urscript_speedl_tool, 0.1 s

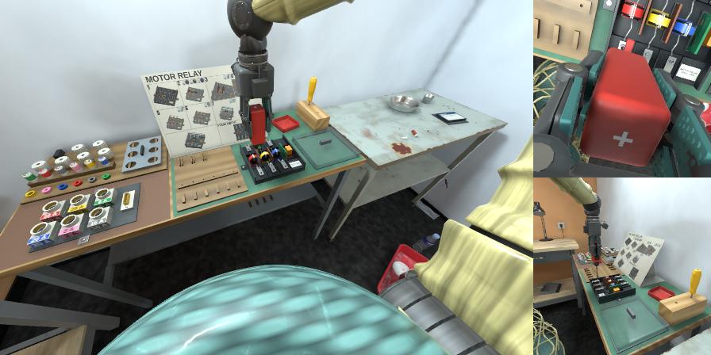R -28 270 448, 0 100 0, 93 0 37, 42. Camera 482, 0 74 67, 100 0 0

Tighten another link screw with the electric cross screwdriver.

speedl(in_tool([0.000, 0.000, 0.000, 0.00, 0.00, 0.00]), a=5)
rq_move(183)
